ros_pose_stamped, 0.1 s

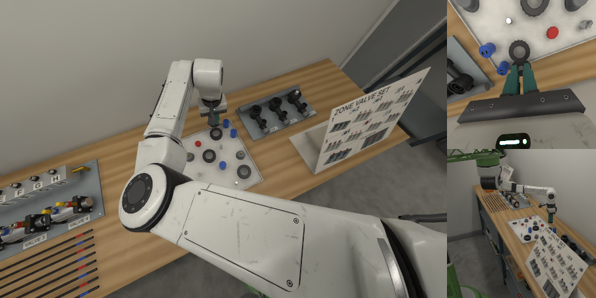R 809 44 104, 0 1 -100, 27 96 1, 13. Base. Head -28 68. Camera 492 168 629, 33 -18 -93, -47 -88 0
pose: {position: {x: 0.8093, y: 0.0444, z: 0.1037}, orientation: {x: -0.134, y: -0.991, z: -0.003, w: 0.000}}
gripper: {position: 0.0126}
base: {forward: 0.0000, left: 0.0000, turn_left: 0.000}
head: {pan: -0.490, tilt: 1.187}

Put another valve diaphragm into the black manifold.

pose: {position: {x: 0.8062, y: -0.0127, z: 0.1032}, orientation: {x: -0.134, y: -0.991, z: -0.002, w: -0.001}}
gripper: {position: 0.0000}
base: {forward: -0.0001, left: 0.0000, turn_left: 0.000}
head: {pan: -0.490, tilt: 1.185}
